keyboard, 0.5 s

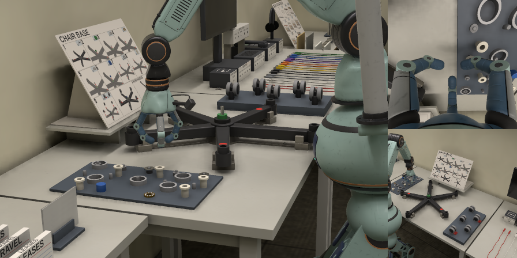R -101 509 1613, 0 100 0, -80 1 -61, 34, tips 0 -25 133, 22 12 133, -21 12 132. Base. Camera 582, -1 28 96, 100 2 0

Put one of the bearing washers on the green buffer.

> a23 f19 s34 e4
